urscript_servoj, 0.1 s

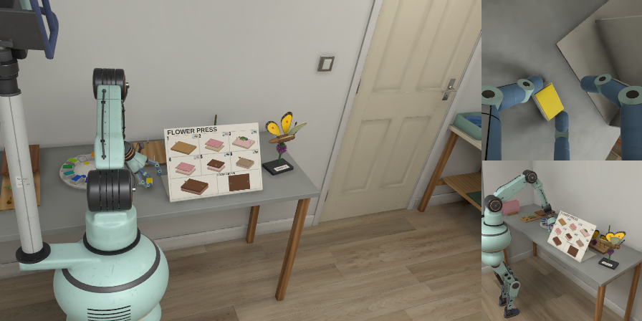R joints -3 50 102 113 -41 25, 501 -124 31, 7 -59 -80, -81 -50 30, 51, tips 0 -33 147, 29 17 146, -29 17 146. Torso joints 309. Base. Camera -1009 -97 1113, 81 -22 -54, -19 -98 12
servoj([-0.0498, 0.8787, 1.7856, 1.9766, -0.7133, 0.4416])
rq_move(164)
set_thumb([0.000, -0.033, 0.147])
set_index([0.029, 0.017, 0.146])
set_middle([-0.029, 0.017, 0.146])
set_torso([0.309])
set_base([0.000, 0.000, 0.0000])

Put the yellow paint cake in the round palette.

rq_move(201)
set_thumb([0.000, -0.028, 0.145])
set_index([0.023, 0.014, 0.144])
set_middle([-0.022, 0.012, 0.144])
